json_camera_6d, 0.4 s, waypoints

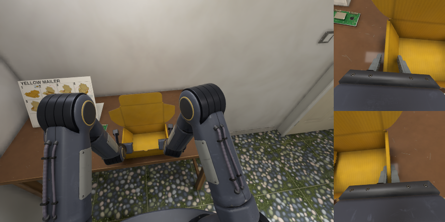R 4 169 843, -9 5 99, 99 -9 10, 9. L -232 192 821, -8 5 100, 99 -9 8, 45. Base. Camera 766, 0 -71 -71
{"right": {"position": [0.004, 0.169, 0.843], "rotation": [-0.096, -0.994, 0.043, 0.991, -0.092, 0.097], "gripper": 0.009}, "left": {"position": [-0.232, 0.192, 0.821], "rotation": [-0.090, -0.995, 0.045, 0.993, -0.086, 0.084], "gripper": 0.045}, "base": [0.000, 0.000, 0.000]}

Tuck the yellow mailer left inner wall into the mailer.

{"right": {"position": [0.005, 0.170, 0.844], "rotation": [-0.092, -0.995, 0.044, 0.992, -0.087, 0.093], "gripper": 0.000}, "left": {"position": [-0.236, 0.192, 0.820], "rotation": [-0.090, -0.995, 0.046, 0.992, -0.086, 0.088], "gripper": 0.002}, "base": [0.000, 0.000, 0.000]}
